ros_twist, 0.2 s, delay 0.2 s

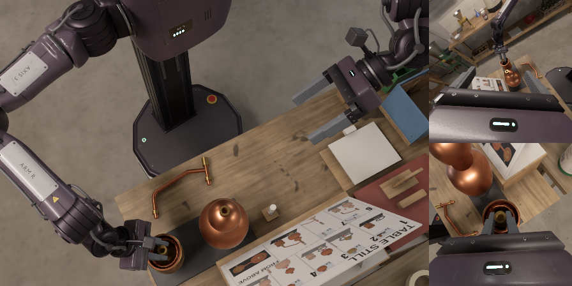R 521 -356 950, 32 44 -84, 81 -59 0, 23. L 536 2 1331, -13 -84 -53, -78 42 -47, 110. Base. Camera 721 -323 2022, -32 21 -93, 56 83 -1

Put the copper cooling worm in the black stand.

right_twist: {linear: {x: 0.000, y: 0.000, z: 0.000}, angular: {x: 0.00, y: 0.00, z: 0.00}}
right_gripper: {position: 0.040}
left_twist: {linear: {x: 0.000, y: 0.000, z: 0.000}, angular: {x: 0.00, y: 0.00, z: 0.00}}
left_gripper: {position: 0.110}
cmd_vel: {linear: {x: 0.000, y: 0.000}, angular: {z: 0.00}}
